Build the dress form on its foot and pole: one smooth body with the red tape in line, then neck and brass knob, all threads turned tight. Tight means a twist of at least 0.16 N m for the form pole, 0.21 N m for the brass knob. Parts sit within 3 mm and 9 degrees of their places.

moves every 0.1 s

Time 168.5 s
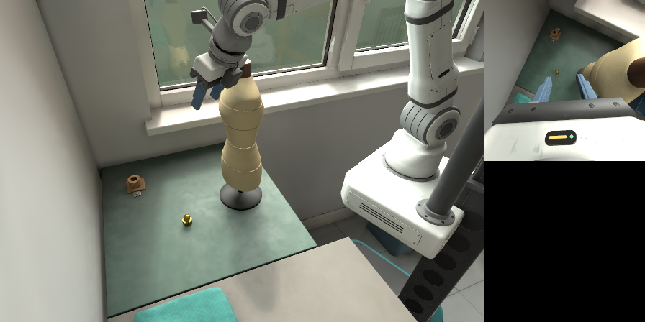C538 R476584405465589530563499577051e584519417

R485551488501506502500
R488551489501505502500
R490552491501505502500
R491552491501505502500
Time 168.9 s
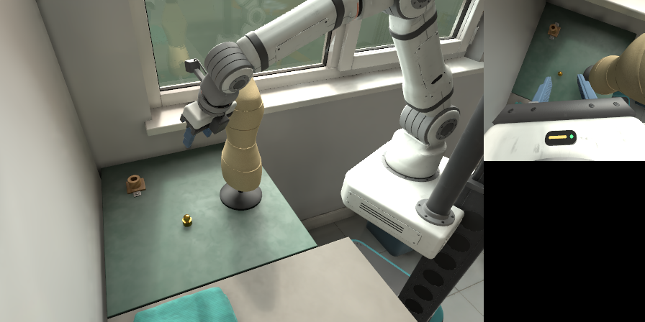C538 R470606400465587535570500572051e574526411

R491553492501505501500
R492553493502505501500
R492553495502505502500
R493553495501505502500
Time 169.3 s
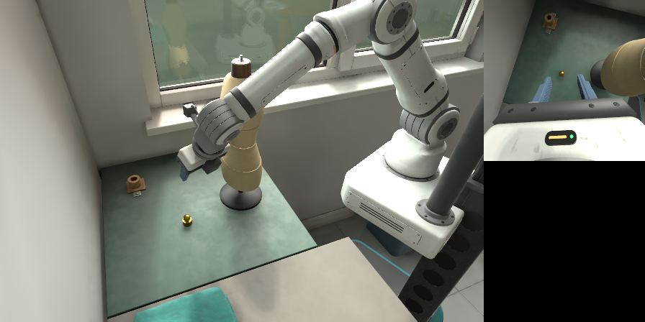C538 R467627397466586539574499567051e563536405

R493553496501505501500
R493552497501505501500
R492549498501504502500
R493544500501504502500
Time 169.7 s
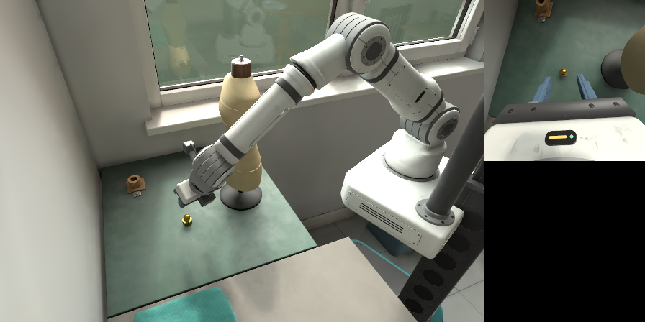C538 R464652396467584544580500560051e553549400

R494536501501503501500
R495528502501502501500
R497517502501502501500
R498509502
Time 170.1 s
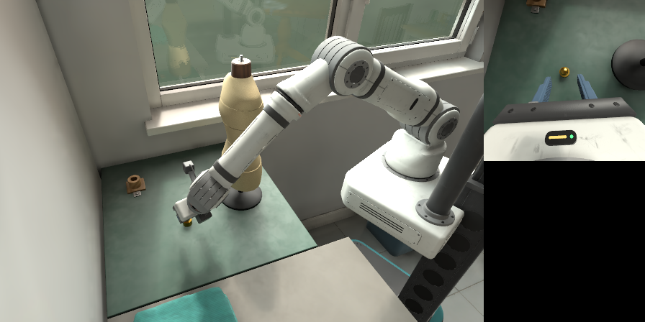C538 R461664396468583546582500557051e547558398

R499504501
hold
hold
hold
hold
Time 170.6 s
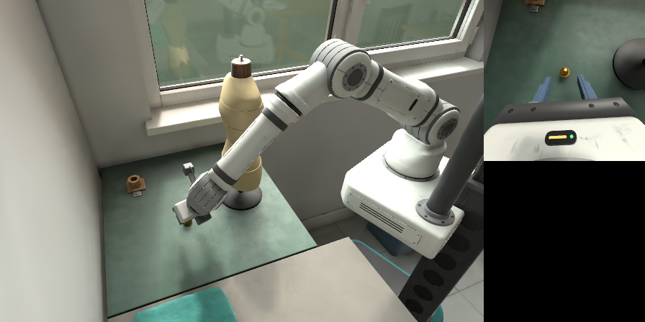C538 R461666397468583547582500557051e547559398

R498506504
R495514507500500499489
R493519510
R493520511500499500500
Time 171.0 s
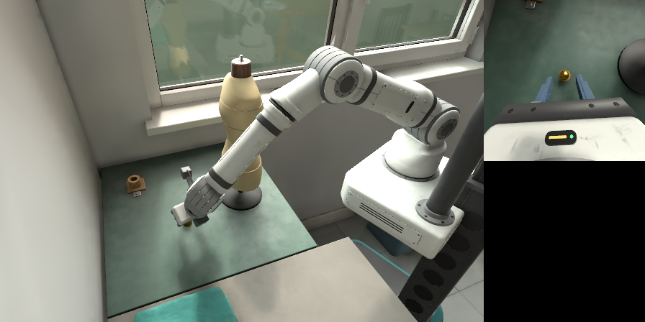C538 R459672400469583547582499557041e544563398

R494518510
R494515508
R496510505
R498505503
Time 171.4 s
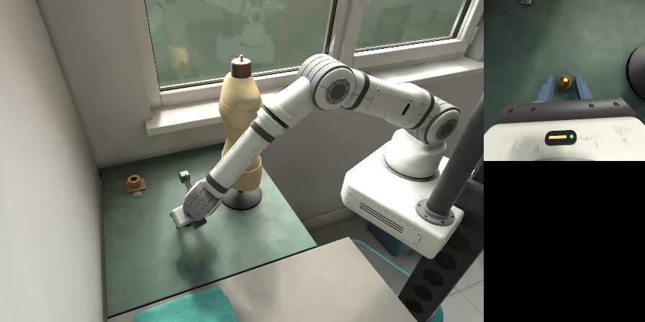C538 R457677403468583546582499557040e541567400

R499502501
hold
hold
R500499500500500500460
hold
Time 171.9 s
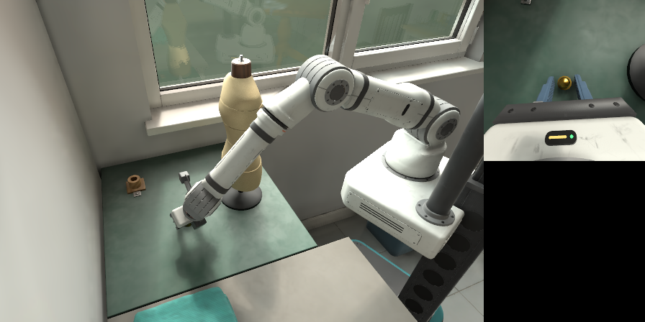C538 R457678403468583546582499557040e541568400

hold
hold
hold
hold
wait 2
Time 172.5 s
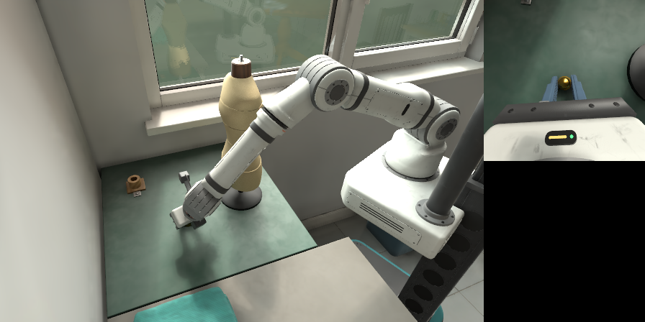C538 R457678403468583546582499557026e541568400

R500489500500499500500
R500478500500497500500
R500466501500495500500
R499458501500492500500
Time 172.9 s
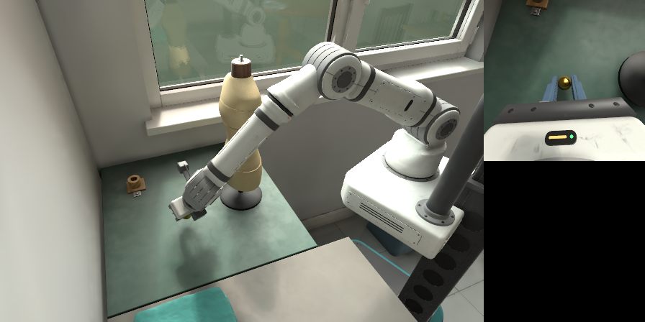C538 R456667403466583544578499562026e544562401

R499451500500488500500
R499447500500486500500
R499444501500485500500
R499444501500484500500
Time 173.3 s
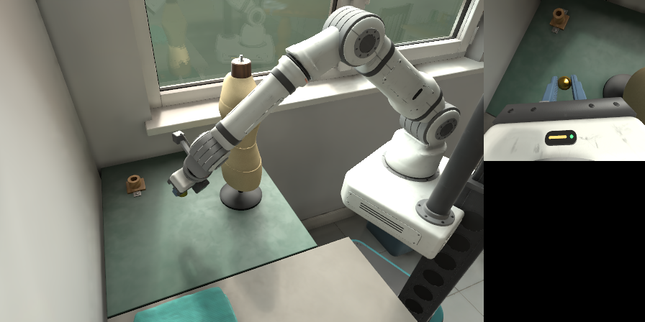C538 R456647403458583537566499575026e553546406

R499444501500483500500
R500444501500484500500
R502444502500484500500
R504445503500483500500
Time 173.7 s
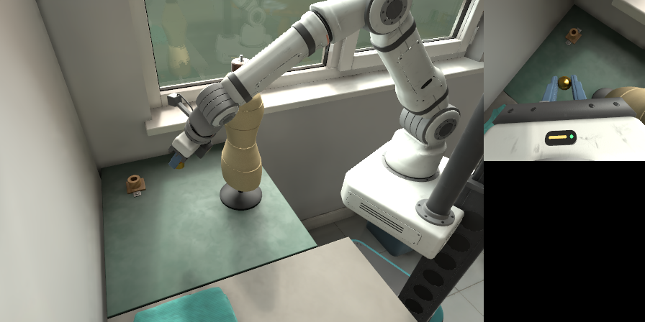C538 R456621404449583524542500591026e565532413

R506445504500483500500
R509446506500483500500
R513447508500483499500
R516448510500482499500
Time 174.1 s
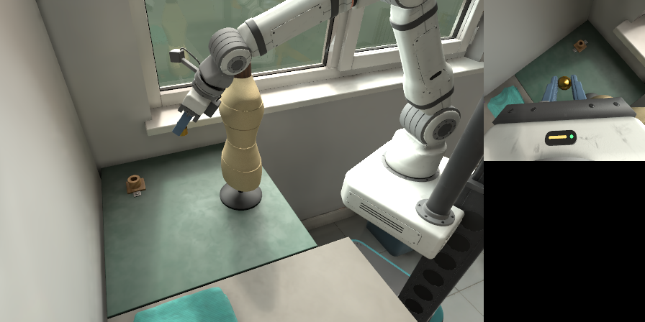C538 R461597407446583510518500598026e578522420

R519450511500482500500
R522452513500482500500
R524453515501482500500
R524455517501481500500
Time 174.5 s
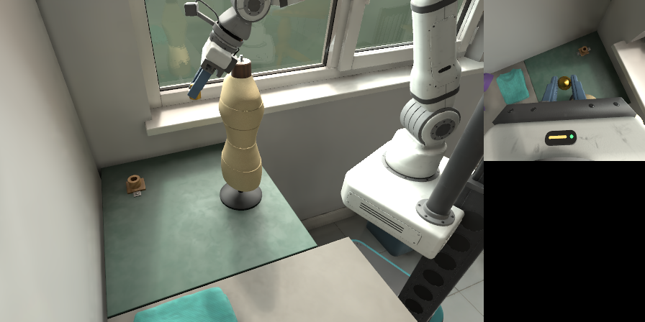C538 R470577413445583495491500600026e592514427

R525458519500481500500
R527461520500481500500
R529467521500480500500
R529474521501480500500
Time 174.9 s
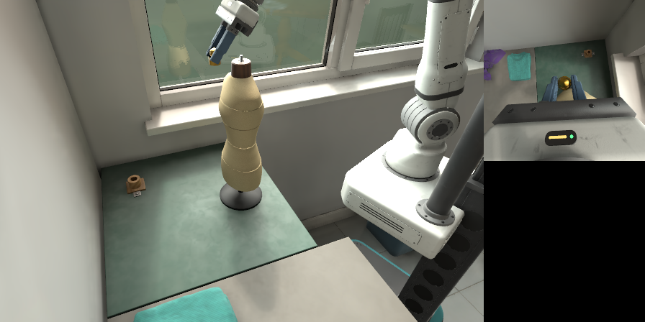C538 R482561421448583479463500593026e605510432

R528483521501481500500
R527490520500482499500
R524497517500485499500
R518502513500488500500
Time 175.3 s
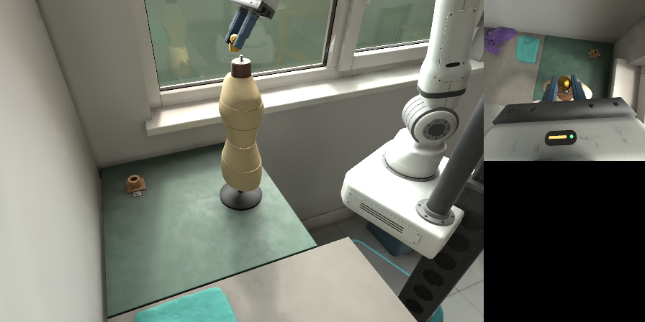C538 R493558429455583467442500581026e611509434

R512504508500491500500
R507503505501494500500
R503502503
hold
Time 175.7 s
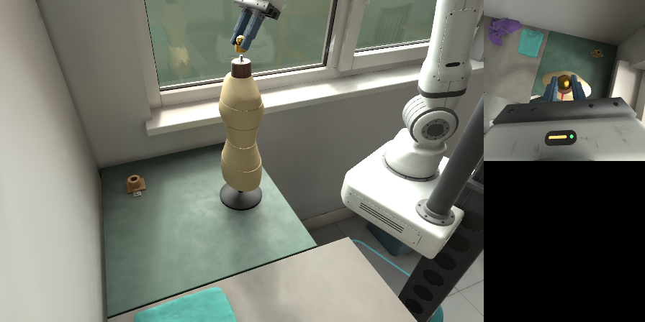C538 R496559431457583465436500577026e613509435

hold
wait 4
R501499499
R502500499
R502502499
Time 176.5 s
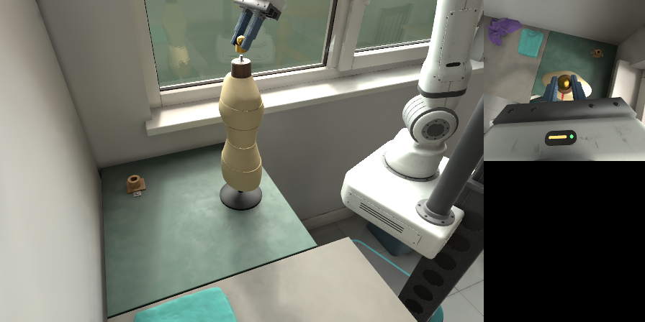C538 R496559431457583465436500577026e613509435

R501504500
R500505500
R500505500
R500504500
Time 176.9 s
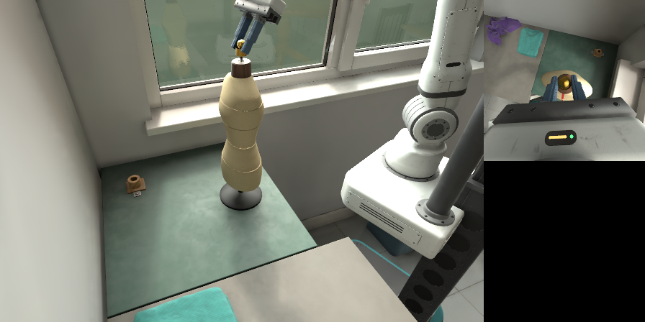C538 R497562430457583465436500577026e613509435

R500504500
R500503500
R500502500
hold
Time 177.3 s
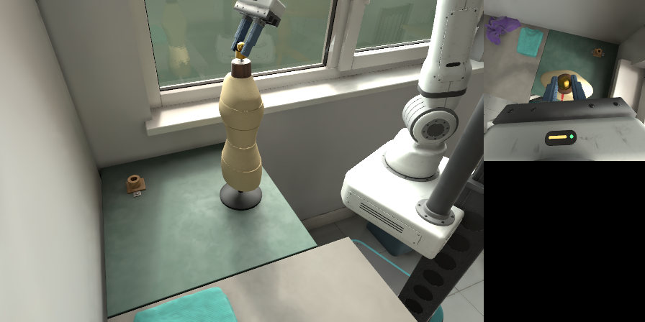C538 R496563430457583465436500577026e613509435

hold
hold
R501501500
R500503500
R500503500
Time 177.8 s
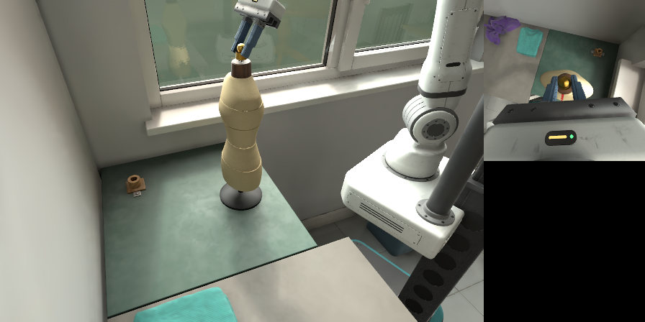C538 R496563430457583465436500577026e613509435

R500502500500499499521
R501501500
R501501500500500500500
hold
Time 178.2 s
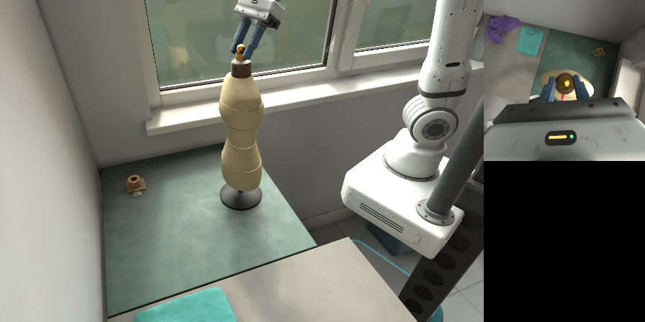C538 R497564430458583464436500576040e613509435

hold
hold
hold
R500499500503499497500
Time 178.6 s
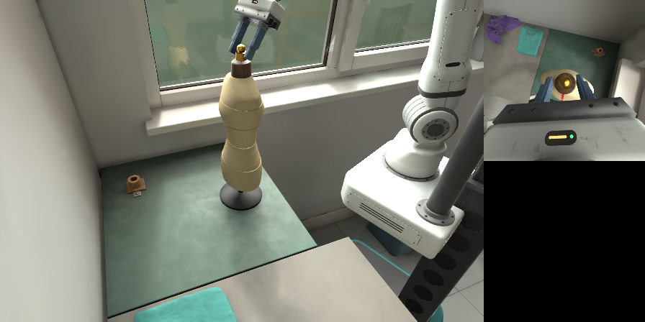C538 R497564430458583464436500576047e613509435

R501498501506498493500
R501498501508497490500
R502499501510496489500
R502500502512496488500
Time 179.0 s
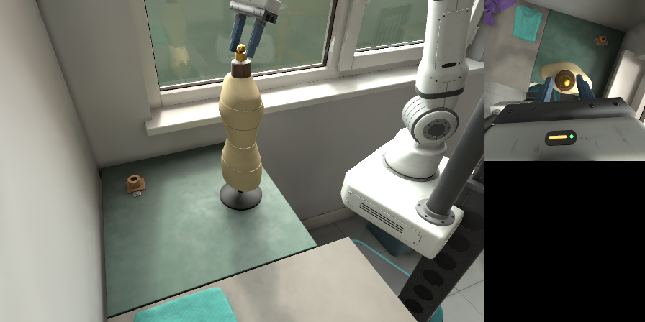C538 R497564431473593475432500573047e607510435

R501500501513496487500
R501502501513496487500
R501503501512496488500
R501504501511496490500
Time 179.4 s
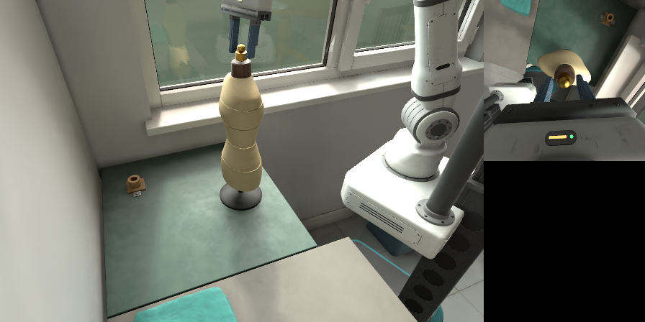C538 R498564432492599491428500569047e596513433

R501504500509496492500
R501503500506497494500
R500501500504495496500
R500501500502477498500
